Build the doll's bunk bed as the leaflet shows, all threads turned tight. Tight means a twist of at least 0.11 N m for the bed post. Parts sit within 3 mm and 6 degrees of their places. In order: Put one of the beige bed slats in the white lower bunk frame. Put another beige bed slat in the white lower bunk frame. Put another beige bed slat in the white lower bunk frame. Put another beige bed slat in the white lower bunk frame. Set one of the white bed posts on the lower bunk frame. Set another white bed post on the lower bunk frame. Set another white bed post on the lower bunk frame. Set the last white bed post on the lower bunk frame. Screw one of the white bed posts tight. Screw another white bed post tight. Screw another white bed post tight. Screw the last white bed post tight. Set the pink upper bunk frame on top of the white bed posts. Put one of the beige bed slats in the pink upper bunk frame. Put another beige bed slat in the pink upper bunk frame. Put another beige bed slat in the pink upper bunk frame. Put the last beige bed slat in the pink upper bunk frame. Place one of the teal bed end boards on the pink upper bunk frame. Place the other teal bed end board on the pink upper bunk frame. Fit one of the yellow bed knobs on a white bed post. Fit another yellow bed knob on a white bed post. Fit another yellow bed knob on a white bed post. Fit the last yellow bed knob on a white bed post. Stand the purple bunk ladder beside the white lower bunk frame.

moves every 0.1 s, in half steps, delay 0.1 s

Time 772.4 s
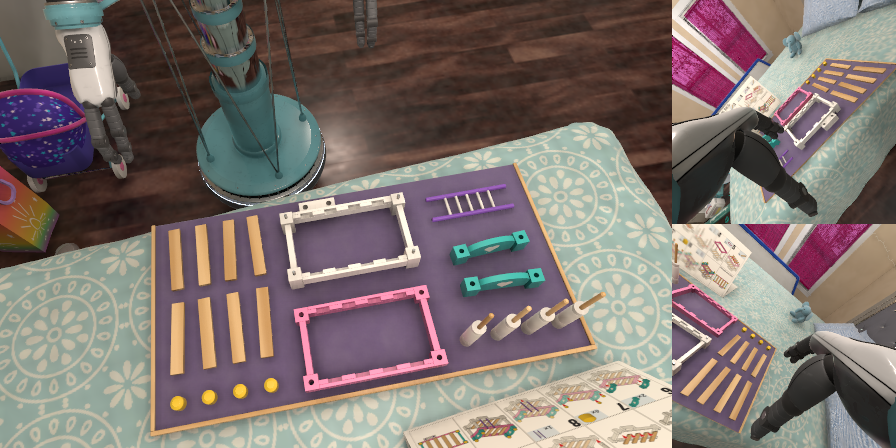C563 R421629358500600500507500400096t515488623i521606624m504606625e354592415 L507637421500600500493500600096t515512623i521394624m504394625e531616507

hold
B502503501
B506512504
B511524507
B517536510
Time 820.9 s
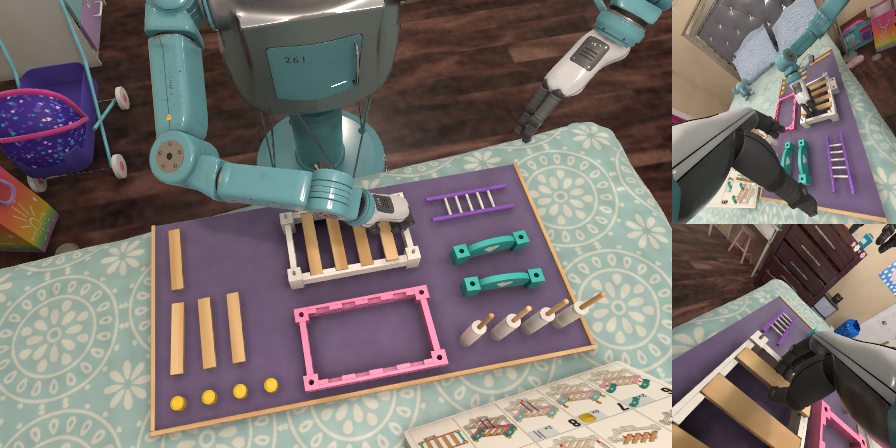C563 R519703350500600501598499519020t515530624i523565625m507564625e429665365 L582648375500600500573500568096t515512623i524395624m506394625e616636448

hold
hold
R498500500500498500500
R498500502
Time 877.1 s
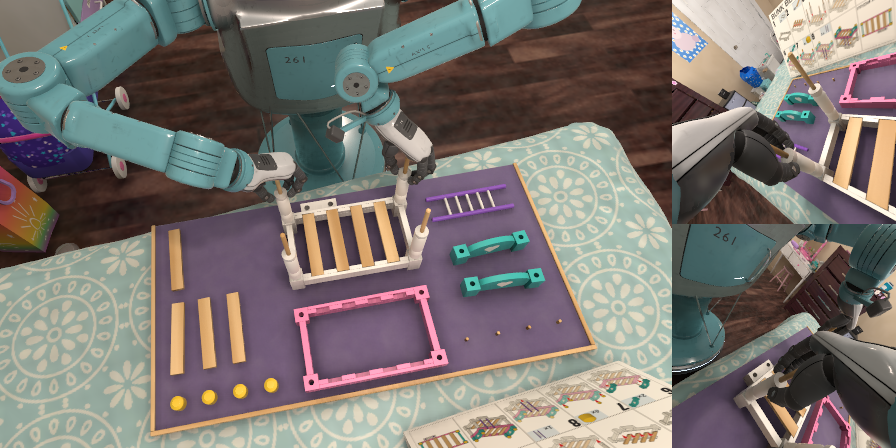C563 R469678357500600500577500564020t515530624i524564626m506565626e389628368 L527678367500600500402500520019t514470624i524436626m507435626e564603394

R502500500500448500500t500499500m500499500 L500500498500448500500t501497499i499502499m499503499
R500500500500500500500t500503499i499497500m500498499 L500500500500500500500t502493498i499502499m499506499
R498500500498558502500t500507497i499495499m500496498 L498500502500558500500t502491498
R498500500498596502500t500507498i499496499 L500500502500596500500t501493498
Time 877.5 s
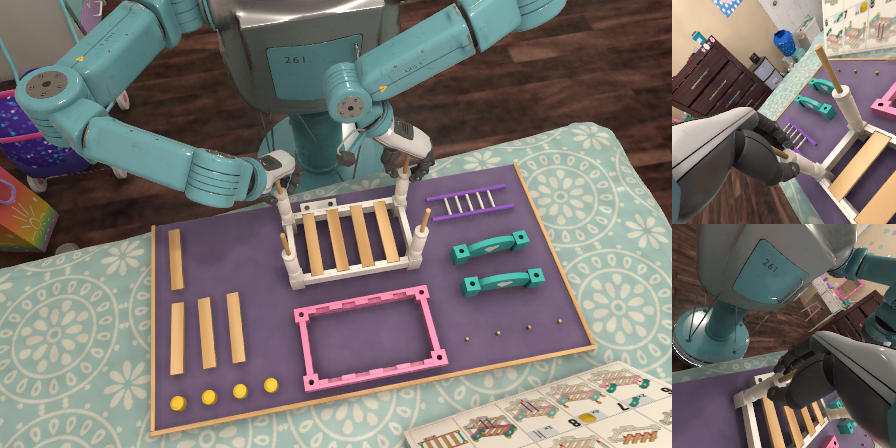C563 R469678357499600500574500567018t515530624i524563626m506564625e390629368 L527678367500600500401500516017t516469624i524437625m506436625e563603394

R498500500500608500500t501507498i499496499m500496498e425478547 L500500502500608500500t499493498i499503499e557486534
R498500500500604498500t501508498i499495499m500495498 L500500502500604500500t499492498m500505498e572500535
R498500500500594498500t502509498e458456538 L500500502500594500500
R500500502500586498500 L502500502500584500500t498490497i500504499
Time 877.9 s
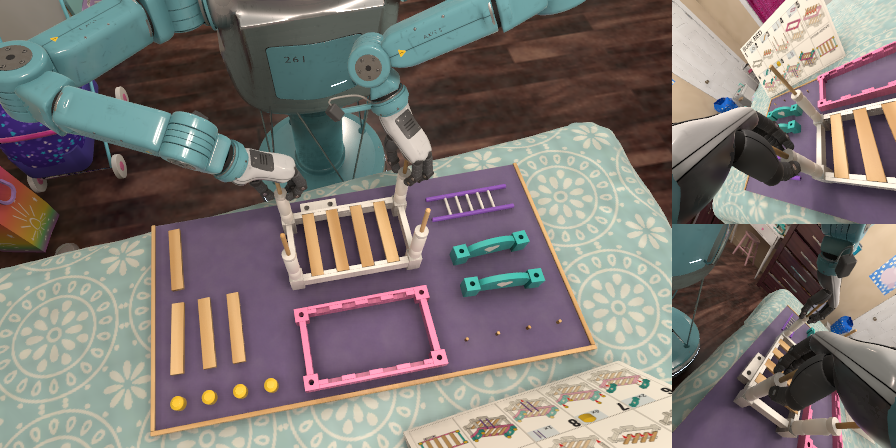C563 R469679357499600500600501499017t515531624i524563626m507564625e378622376 L527679367500600500439500579017t517469624i523437625m506437625e577602401

R500500502500582498500 L502498500500578500500
R500500502500578500500 L502498500500576500500e575518551
R500500502500576500500 L502500500500576502500
R500500502500582500500e523498483 L502500500500580502500e570528560
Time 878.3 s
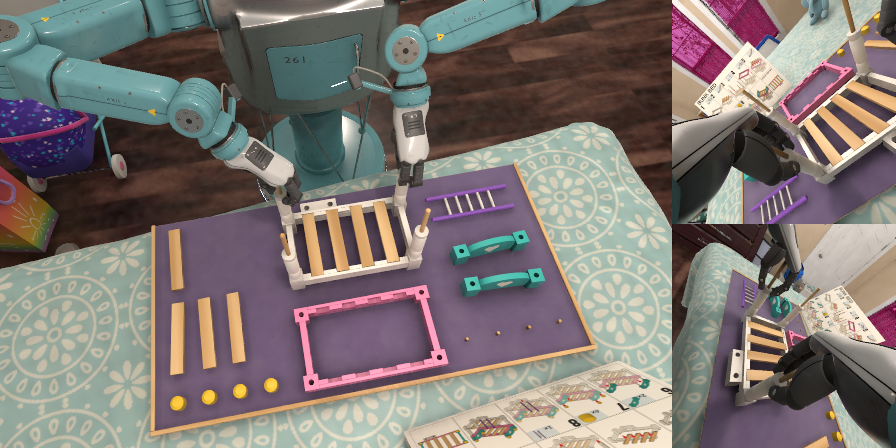C563 R469678357499600500583501444017t515531624i524563626m507564625e378616378 L527679367501600500492500600017t516469624i524437625m506436625e592607411

R500500502500588498500 L504500499500586502500
R500500500500590500500 L504500499500588500500t498491497e549520556
R502500500500584500500 L504500499500584502500
R500500502498578500500 L502500498502576502500
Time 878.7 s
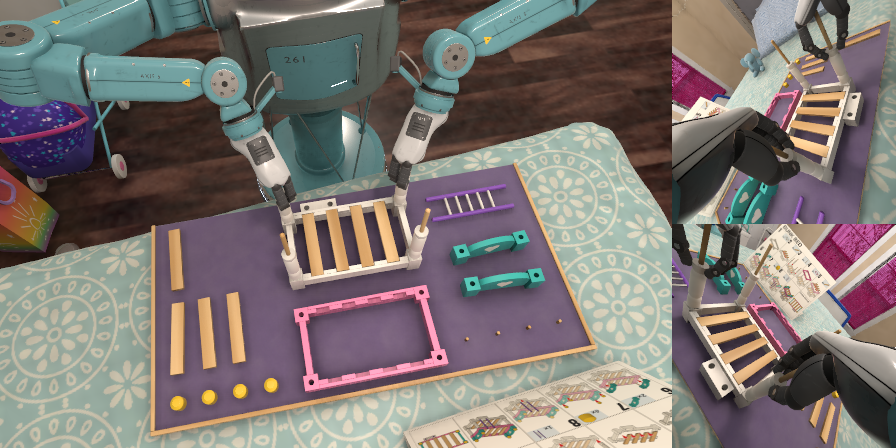C563 R469678357500600501534501406017t515531624i524563626m507564625e389614372 L527679368501600500553500585017t516468624i524437625m506436625e602611421

R500500502500574500500e578478473 L502500498502572502500
R502500500500574500500t501505499i499496499m499497499 L501500496500572502500e511548494
R502500500500576502500 L501498496500574502500t497492498m500506498e511570482
R502500500500580502500 L502500498500580502500e503578471
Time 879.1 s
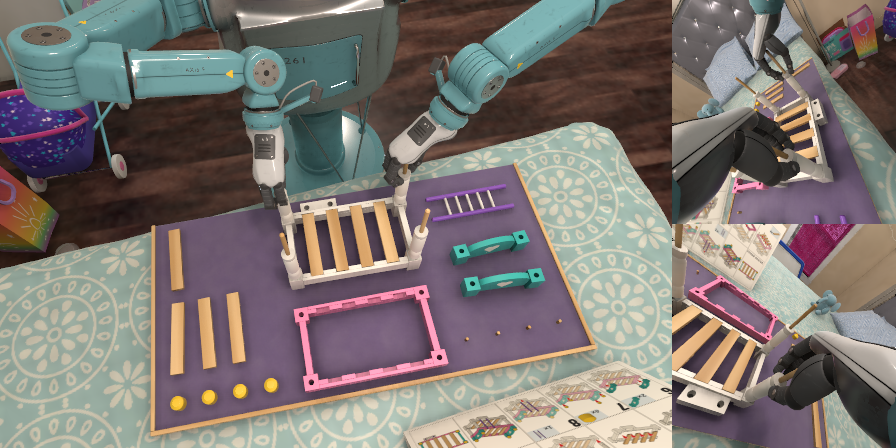C563 R470678357500600500479500402018t515530624i524563626m506564625e406610367 L527678367501600500589500545017t515469624i524437625m506436625e605620421

R500502500500592500500m500497499e585474498 L502500498502592500500
R500502500500604500500t501507498e592450513 L502500498502606500500
R500500500500610500500t501508498i499495498m500497499e590446524 L500500498500612500500
R500500500500602500500t501509497m500496499e566472516 L498500498500602502500
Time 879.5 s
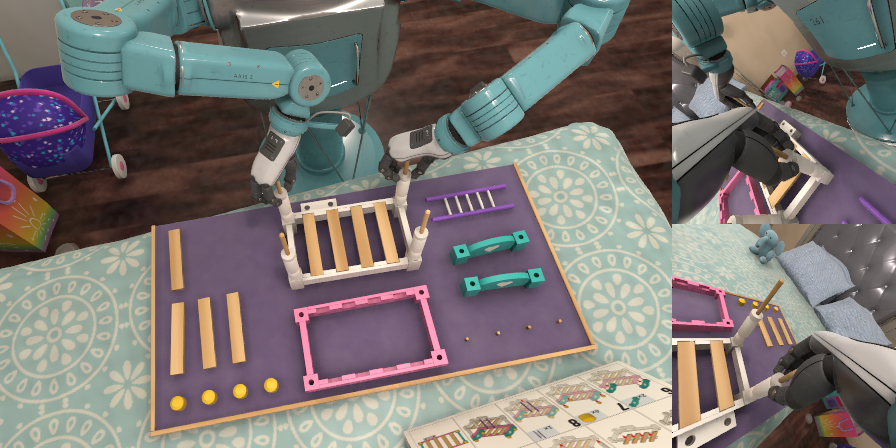C563 R470679357500600500419500442017t515531624i524562626m506563625e425602368 L528679367500600500596500473017t514469624i524438625m506436625e598629409

R500500500500562500500 L498500498502562500500
hold
Rt502507498m500497499 L498498500500504498500
Rt501505499i500496499m500498499
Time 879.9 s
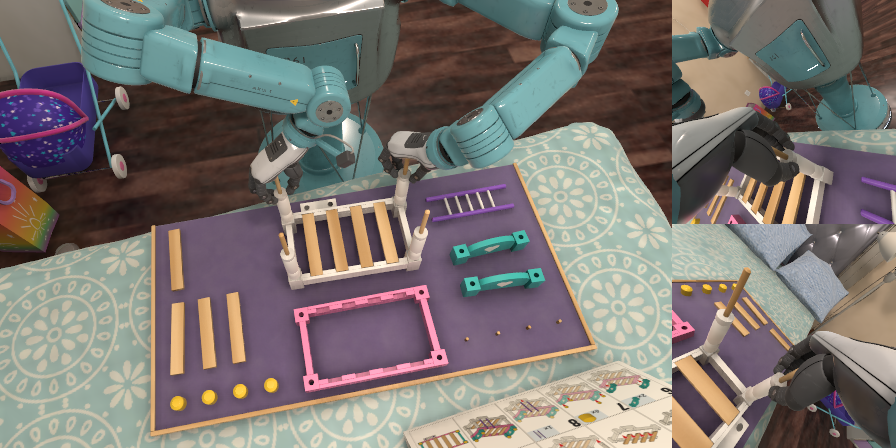C563 R470679357500600500406500466017t515531624i524563625m506563625e429601369 L527679367500600500585500448017t514469624i524438625m506437625e593630403

hold
Rt501504499i500497499 Lt499493498i500502500m500504499
Rt500501500i499499500m500499500 L500500498t500498500i500501500m500501500
R500500500500490500500t500499500i499501500m500501500 L499500496500488500500t500501500i500499500m500499500
R500500500500450500500t500499500i499502500 L500500498500448500500t500501500i500498500m500499500
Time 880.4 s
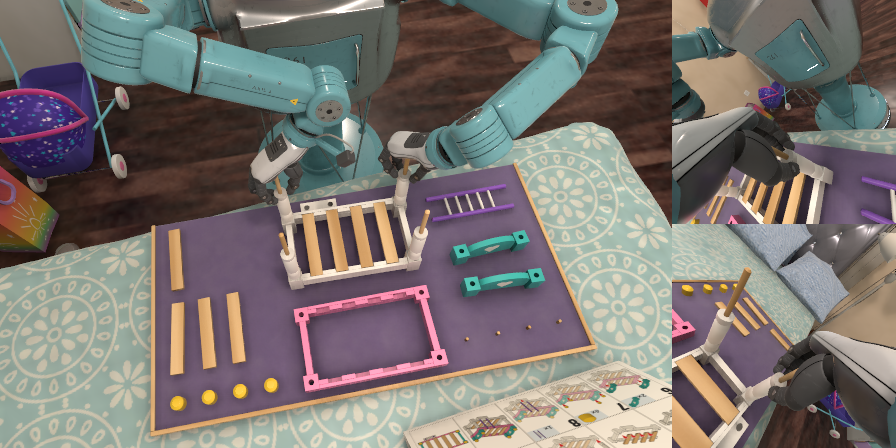C563 R470679357500600500407500463019t515530624i524563625m506564625e429601369 L527678366500600500587500450019t515470624i524437625m506436626e593630403

R500500500500410500500t500498500i500502500m500502500e454482507 L502500500500410500500t499502500i500498500m500498500
R500498502500392500500t500498500i500503500m500503500 L502500502500392500500t500502500i500498500m500497500
R498500502500392500500t500496500i500504500m500505500 L500498502500390500500t500505500i500495500m500495500
R498500500500404500500t500497500i500504500m500504500e418498509 L498500502498402502500i499495500e529462556
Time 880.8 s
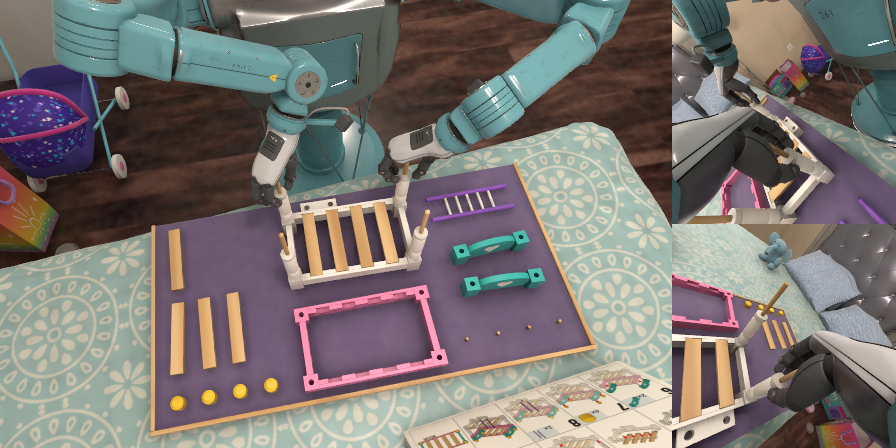C563 R470679357500600500455500411025t515527624i524567625m506567625e416599370 L528679367501600500598499520024t514473624i524434625m506433626e604627416

R498500500500414500500 L498498500498414502500t501503500
R498500500500420500500t500498500 L498498502500420502500i500499500
R498500500500422500500e414518516 L498500502500420500500e495466507
R498500498500422500500 L498500500500420500500
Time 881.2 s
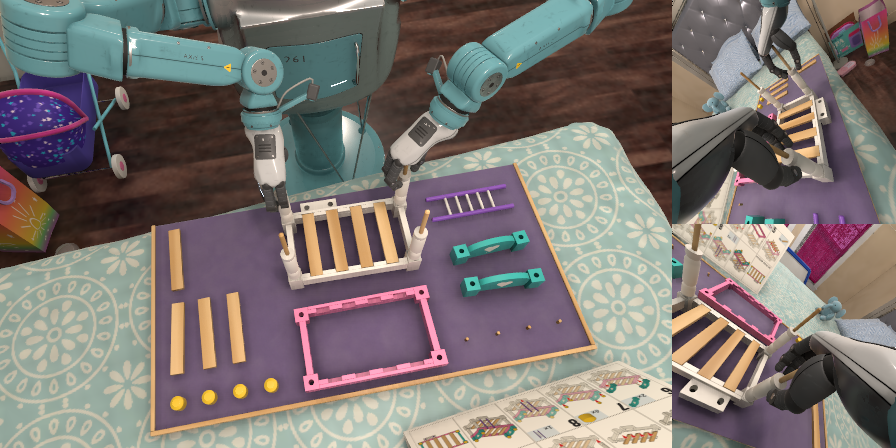C563 R469679357499600500515500401030t515525624i524569625m506570625e399601373 L527679367501600500569500573030t515476624i524430625m506430626e605619422

R498500500500418500500e415524526 L500500500500416500500e478472478
R498502498502412500500 L500500498500412502500
R498500498502410500500 L498498498498410500500
R498500498500418500500e455514523 L498498498498416500500e444474441
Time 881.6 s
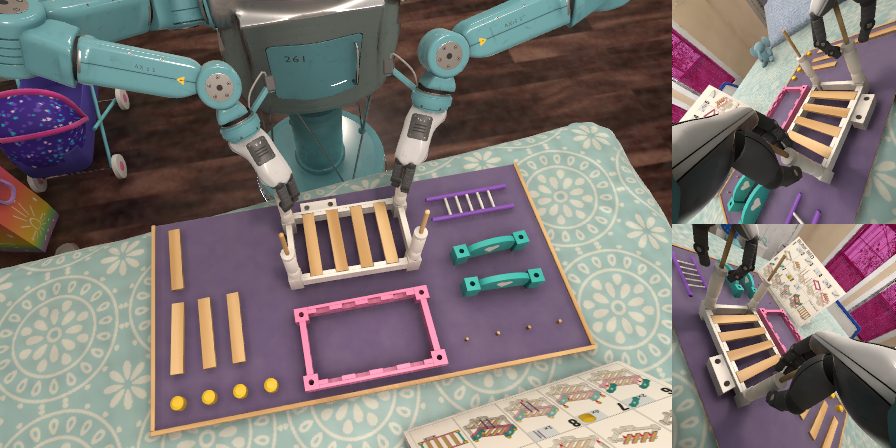C563 R469679357499600501571501429030t515524624i524569625m506570625e383607379 L527678367500600500512500599030t515476624i524430625m506430626e599614414

R500500498500428498500 L498500500500424500500
R502498498500430498500e480534500 L500502500500428500500
R499500496500428500500e481564485 L498502500500428500500e438482451
R499500496500426500500e490580478 L498500498502426500500
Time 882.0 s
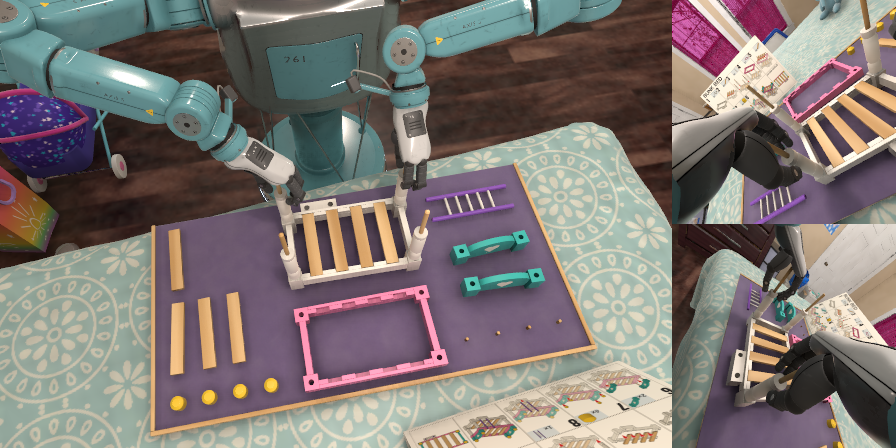C563 R469679357499600500597501475030t515524624i524569625m506570625e378614379 L527679367500600499459500591030t515476624i524430625m506430626e586610403

R500500498500424500500t500502500i500498500m501498500e505576473 L498498498502424500500t500497500i500503500m500503500
R498502500500414500500t500507500i500495500m501492500 L498502500502414500500t500495500i500505500m500506500e428486461
R500502500500400500500t500505500i500495500m500495500 L500502500500402500500t500495500i500505500e417468471
R502500500500392500500t500504500i500495500m500495500 L500500498500394498500t500495500i500505500m500506500e407450483
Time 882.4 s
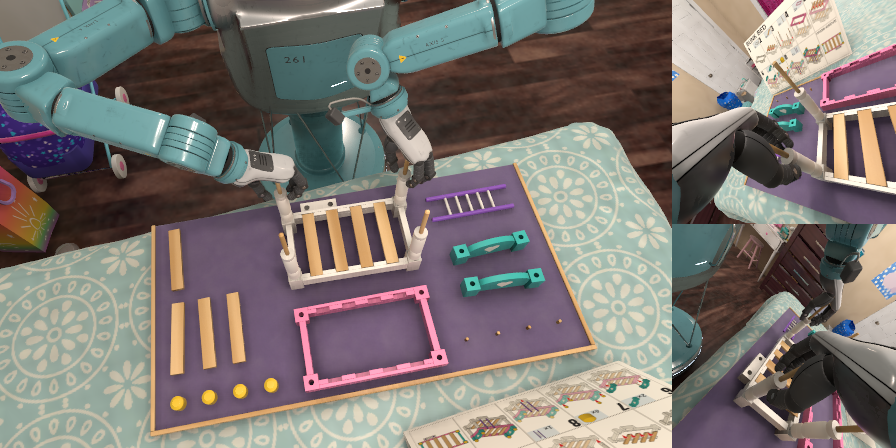C563 R469679357500600500593500537022t515529624i524566626m507565626e383626372 L527679367500600500412500548022t515472624i524434626m506435626e570606395

R502500500500392500500t500503500i500499500m499500500 L500498498500394498500t500496500i500506500m500505500e420466487
R502500500500424500500t500503500 L498498498500426500500t500501500i500503500m500502499
Rt501500500i500498500m500498500 L500500500500472500500t501497499i499501499m500503498
R498500500498530500500t501504499i499495499m500496499 L500500502500532500500t501492497i499502498m500505497
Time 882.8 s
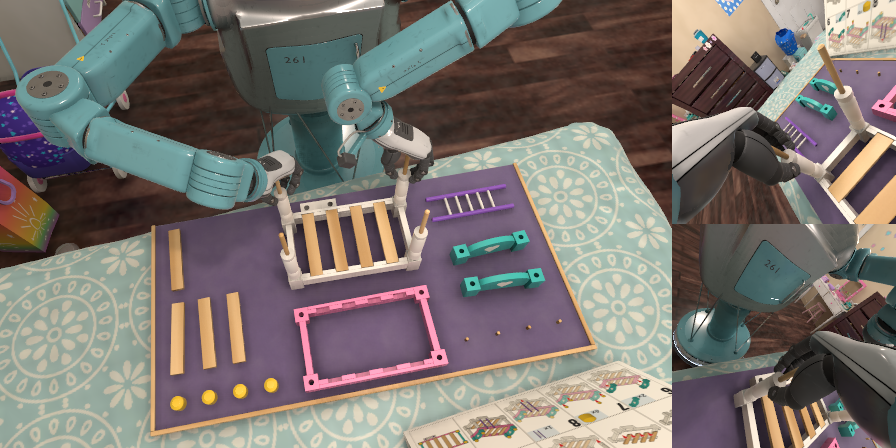C563 R469679356500600500560500580020t515530624i524565626m506564626e394629366 L527678366500600500400500498019t515471625i524438626m506436626e560602393

R498500500498582500500t501508497i499494498m500495498 L498500502500582500500t501491498i499502499e530482521
R498500500500606500500t501510497i499494498m500495498 L498500502500604500500t500493498
R498500500500608500500m500494498 L500498502500608500500t499492498i499503499e569500532
R500498502500600498500e449460542 L502500502500598500500t499491498i499504499m500505498
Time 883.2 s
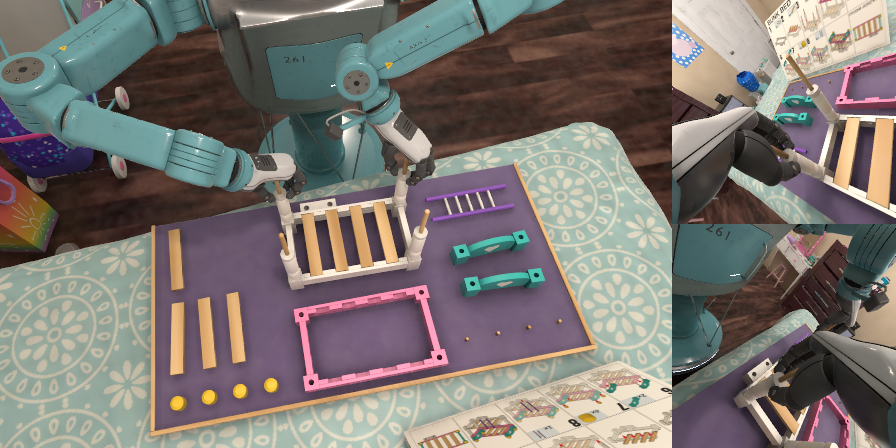C563 R469679357499600500597501525017t515531624i524563625m506563625e381626374 L527679367500600500421500561017t516469624i524437625m506437625e570600399

R500498502500588498500i499494499 L502500502500586500500
R500498502500580498500m500495498 L502498500500578500500
R500500502500578500500 L502500500500576502500
R500500502500578500500 L502500500500576502500
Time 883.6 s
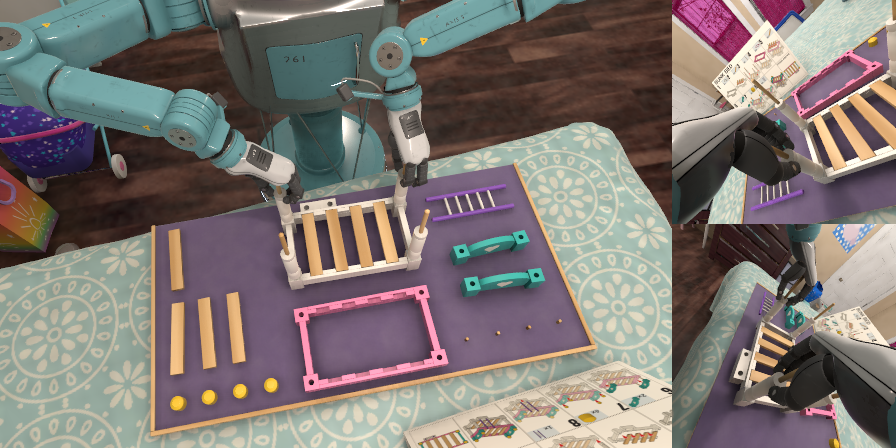C563 R469679357499600500593501464017t515531624i524563626m506562625e377618379 L527679367500600500470500595017t516469624i524437625m506437625e585603407

R500500502500578500500e515494491 L502500500500576500500e567520555
R500498502500584498500 L502500500500582500500
R502498500500590498500 L502500500500588500500
R502498500500588500500e571474466 L504500499502586502500e546522548
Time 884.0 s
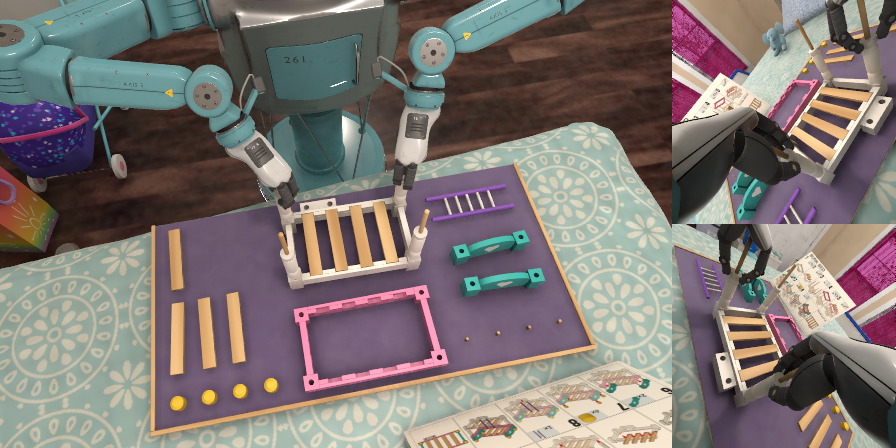C563 R469679357500600500556500417017t515530624i524562626m506562625e383616375 L527679367501600500531500595017t516469624i524437625m506437625e599608418

R502498500500580500500 L504500499502578502500
R502500500500574500500 L504500497500572502500t498492497
R502500500500572500500e579480475 L502500498500570502500e514536501
R502498500500574500500 L502500498500572502500e517562491
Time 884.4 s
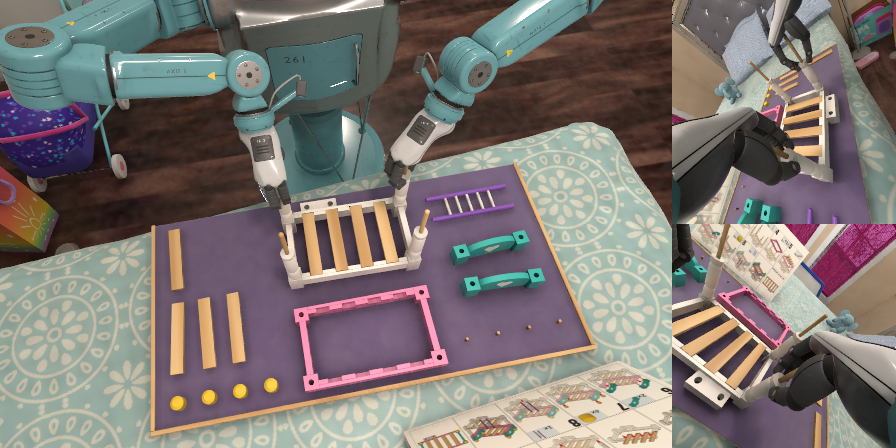C563 R469679357501600500503500400017t514530624i524562626m506562625e399612368 L527679367501600500576500565017t516469624i524437625m506437625e603613422

R502500500500576502500 L502500498500576502500e510578478
R502500500502582502500e583486488 L502500498500582500500e498574466
R502500500502594502500e588464502 L502502498500594500500
R502502500500604502500e592452513 L500502498502604500500
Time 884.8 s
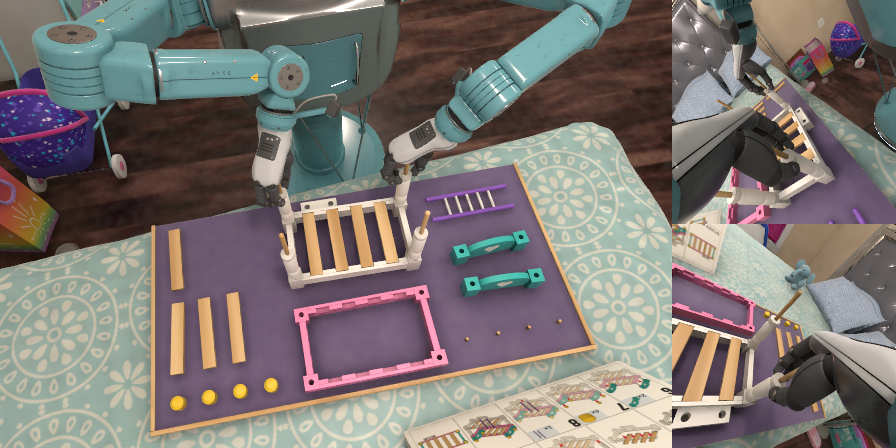C563 R470679357500600501445501417017t514530624i524562626m506562625e416607366 L527679367500600500600500509017t515469624i524437625m506437625e603627415

R502500500500610500500t503510498i499496499e578470512 L500500498500610500500
R502500500500596500500t502506499i499498499m500497499 L500500498500596500500t499495499i500502499m500503499
R502500500500554500500t501501500i500499500m500499500 L498500498500554500500t500499500i500501500m500501500
R502500502502500500500t500499500i500501500m500501500 L500500498500500498500t500501500i500499500m500499500
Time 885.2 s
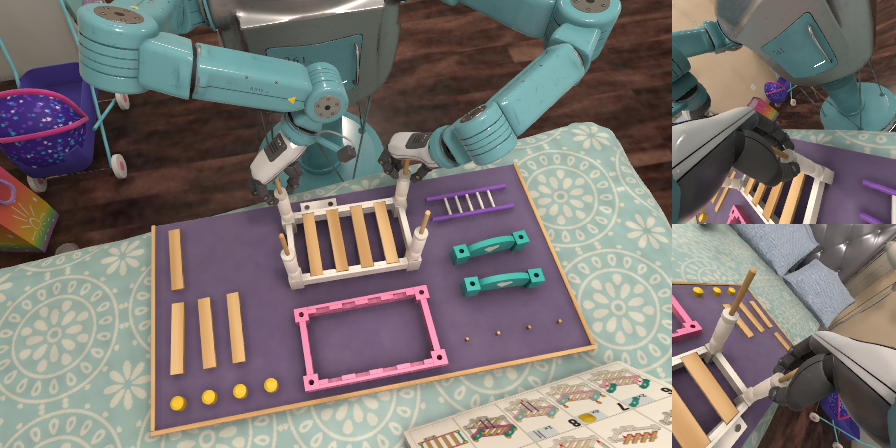C563 R470679357500600499406500465018t514530624i524563626m506563625e428604367 L527679366499600500586501448018t516470624i524437625m506437625e593631403

R500500502502442500500t500498500i500501500m500501500 L500500500499442496500t500501500i500498500m500498500e534484538
R500500500500406500500t500497500i500502500m500502500 L502500500500404498500t500502500i500497500m500497500
R500500502500394500500t500497500i500503500m500502500e436486508 L500500502500392500500t500502500i500497500m500497500
R500500502500396500500t500495500i500506500m500506500 L500500502500396500500t500503500i500496500m500496500e541464566
